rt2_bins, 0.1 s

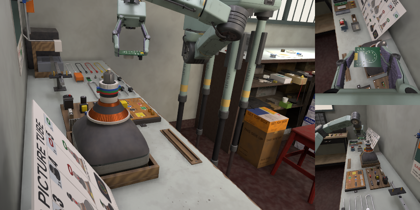R 768 154 1088, 40 54 -74, 80 -60 0, 69. Base. Camera 1225 697 1209, -68 -63 -38, -70 71 8

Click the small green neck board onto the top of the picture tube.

0 143 131 128 127 128 142 130 128 128 128
